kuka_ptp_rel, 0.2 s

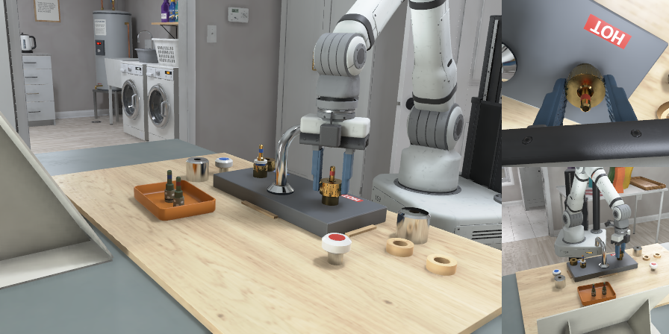R joints -38 20 106 0 53 161, 450 301 876, -1 0 -100, -83 56 1, 39. Torso joints 359. Camera 765 1055 1117, -21 -94 -26, -98 21 3

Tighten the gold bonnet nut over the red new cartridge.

PTP_REL {A1 -0.14, A2 -0.30, A3 0.45, A4 -0.04, A5 -0.69, A6 2.69}
GRIP(53.6)
